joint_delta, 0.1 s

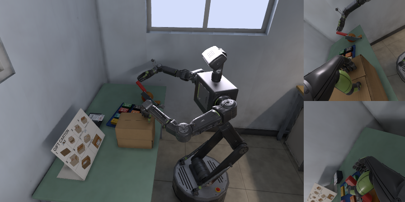R joints -13 62 39 55 119 -61 34, 411 -678 226, 72 69 -8, 58 -67 -47, 55, tips 15 12 124, 21 82 125, 4 82 125, -13 82 122, -27 84 110. L joints 77 15 -74 80 97 -69 -38, 471 -71 207, 1 -1 -100, 13 99 -1, 43, tips 14 -19 124, 21 -76 125, 4 -79 125, -13 -80 122, -28 -82 109. Torso joints 425. Base. Camera 712 1085 1177, -19 -80 -57, -97 23 -1

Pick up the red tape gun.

R525467468481499512455501t500500500i500500500m500500500r500501500l500500500 L493502497498498503494505t501503501i500497500m500500500r500500500l500500500 B500500500
